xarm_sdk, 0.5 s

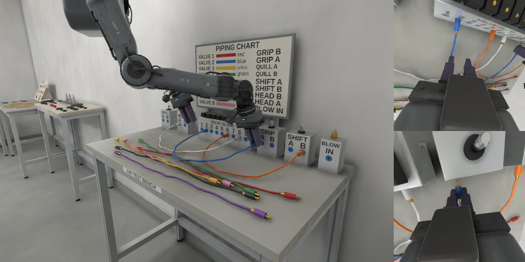R 568 -305 62, 31 -3 -95, 56 -80 20, 14. L 350 -89 118, 37 -12 -92, 54 -78 32, 27. Base. Camera 215 -1103 344, 15 95 -26, 99 -16 -3
right.set_servo_cartesian([568.2, -304.6, 62.2, 168.0, -13.3, 37.8])
right.set_gripper_position(122)
left.set_servo_cartesian([349.5, -88.5, 118.5, 161.0, -13.2, 39.2])
left.set_gripper_position(240)
base.move(0.0, 0.0, 0.0)

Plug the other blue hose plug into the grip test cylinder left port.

right.set_servo_cartesian([571.9, -302.4, 57.0, 167.8, -13.6, 37.8])
right.set_gripper_position(0)
left.set_servo_cartesian([349.7, -88.8, 118.6, 161.1, -13.1, 39.1])
